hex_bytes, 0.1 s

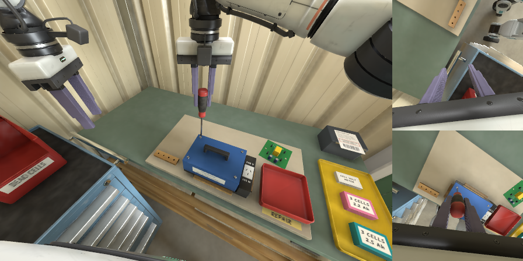R 20 229 358, 0 100 0, 100 0 -4, 29. L -301 240 294, 1 100 1, 21 0 -98, 54. Base. Head 8 45. Camera 497, 0 71 71, 100 0 0

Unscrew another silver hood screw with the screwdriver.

8008008007FE7FFAC5FFF80080080080080080094F800800800800800
